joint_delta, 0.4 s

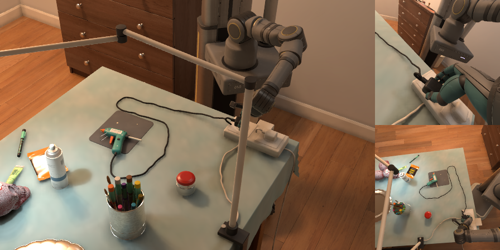R joints -29 74 -74 78 -134 -109 -12, 417 -111 104, -12 -26 -96, -88 47 -2, 29, tips 15 18 104, 18 60 105, 3 60 105. Torso joints 501. Camera 1631 -621 1188, -74 19 -65, 23 97 2

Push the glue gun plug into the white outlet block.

R479407579574519506687486t505547471i498465483m502483493
